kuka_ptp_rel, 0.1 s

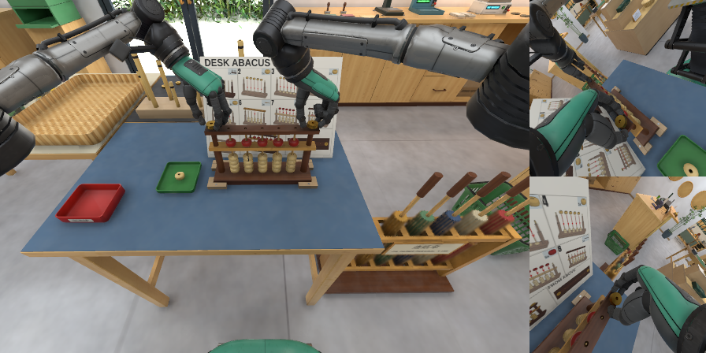R joints 112 13 -101 67 75 -111 125, 601 -114 192, -1 0 -100, 22 -98 0, 26, tips 15 26 124, 24 66 126, 6 68 126, -10 40 66, -21 39 60. L joints 101 27 -82 49 123 -94 -82, 597 135 193, -1 0 -100, 31 95 0, 27, tips 15 -25 125, 23 -67 126, 6 -67 126, -10 -40 66, -21 -39 59. Torso joints 207. Base. Camera 159 0 474, 67 0 -74, 0 -100 0

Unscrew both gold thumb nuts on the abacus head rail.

R: PTP_REL {A1 0.00, A2 0.09, A3 0.00, A4 0.35, A5 -0.03, A6 0.03, A7 -0.02}
R: GRIP(15.5)
R: SET_thumb({thumb_x 0.0, thumb_y 1.7, thumb_z 0.0})
R: SET_index({index_x 0.0, index_y -2.2, index_z 0.0})
R: SET_middle({middle_x 0.0, middle_y -1.6, middle_z 0.0})
L: PTP_REL {A1 -0.10, A2 0.53, A3 0.09, A4 0.83, A5 0.01, A6 0.57, A7 0.83}
L: GRIP(17.2)
L: SET_index({index_x 0.0, index_y 1.8, index_z 0.0})
L: SET_middle({middle_x 0.0, middle_y 2.1, middle_z 0.0})
